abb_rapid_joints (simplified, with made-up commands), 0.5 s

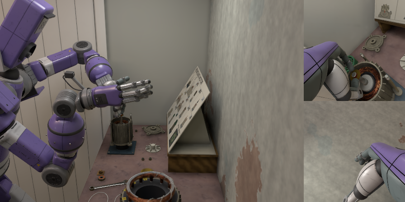R joints 60 -3 15 136 8 -70 80, 545 -237 490, 83 53 18, 52 -85 10, 96, tips 15 -12 123, 21 106 124, 4 106 125, -13 107 122. L joints 134 42 -118 116 73 -99 140, 474 230 176, 0 1 -100, -38 -93 -1, 11, tips 17 -29 106, 17 -64 108, 6 -45 64, -10 -42 58. Torso joints 448. Base. Camera 525 -1099 747, 7 93 -35, 100 -8 0
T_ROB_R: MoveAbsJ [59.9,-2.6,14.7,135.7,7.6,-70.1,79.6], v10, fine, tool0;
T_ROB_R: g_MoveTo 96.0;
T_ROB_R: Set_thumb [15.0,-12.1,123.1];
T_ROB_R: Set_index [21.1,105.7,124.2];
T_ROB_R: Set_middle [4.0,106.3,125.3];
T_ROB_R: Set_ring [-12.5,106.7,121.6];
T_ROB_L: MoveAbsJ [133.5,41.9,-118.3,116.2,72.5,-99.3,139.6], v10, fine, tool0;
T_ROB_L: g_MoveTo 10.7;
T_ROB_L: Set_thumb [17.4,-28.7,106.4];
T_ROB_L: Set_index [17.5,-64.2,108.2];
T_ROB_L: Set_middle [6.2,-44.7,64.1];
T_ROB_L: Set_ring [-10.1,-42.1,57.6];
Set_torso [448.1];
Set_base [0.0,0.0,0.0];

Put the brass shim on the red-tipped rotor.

T_ROB_R: MoveAbsJ [59.8,-2.6,14.8,135.7,7.7,-70.0,79.6], v10, fine, tool0;
T_ROB_R: Set_thumb [14.9,-12.0,123.1];
T_ROB_L: MoveAbsJ [131.1,44.5,-121.3,121.7,62.9,-94.6,148.8], v60, fine, tool0;
T_ROB_L: g_MoveTo 0.0;
T_ROB_L: Set_thumb [17.3,-30.1,104.8];
T_ROB_L: Set_index [18.5,-58.2,105.2];
T_ROB_L: Set_middle [6.2,-44.7,64.0];
T_ROB_L: Set_ring [-10.1,-41.7,57.9];
